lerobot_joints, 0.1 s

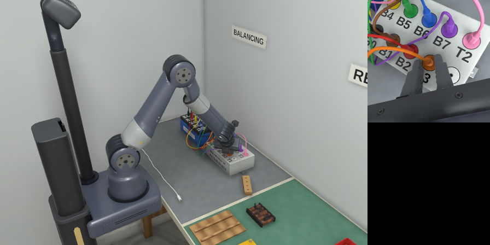R joints 10 45 98 64 31 -108, 561 15 94, 42 39 -82, 68 -73 0, 20. Torso joints 550. Base. Camera -210 -995 966, 41 77 -49, 87 -49 -4
{"j1.pos": 10.1, "j2.pos": 44.5, "j3.pos": 98.2, "j4.pos": 64.2, "j5.pos": 30.7, "j6.pos": -108.2, "grip.pos": 18, "t1.pos": 549.7, "forward.pos": 0.0, "left.pos": 0.0, "turn_left.pos": 0.0}

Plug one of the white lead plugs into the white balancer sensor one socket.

{"j1.pos": 10.2, "j2.pos": 44.0, "j3.pos": 98.5, "j4.pos": 63.7, "j5.pos": 31.0, "j6.pos": -107.7, "grip.pos": 23, "t1.pos": 549.8, "forward.pos": 0.0, "left.pos": 0.0, "turn_left.pos": 0.0}
